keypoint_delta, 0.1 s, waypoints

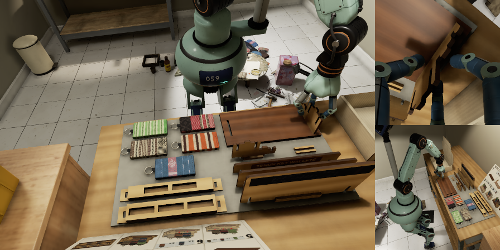R 354 553 498, 1 100 -3, 99 -1 12, 40, tips 0 -28 146, 24 14 146, -24 14 146. Base. Camera 612, -6 76 64, 100 8 0

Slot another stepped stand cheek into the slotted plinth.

R498462499497501500506500502t500499500i501501500m499501500 B500500500
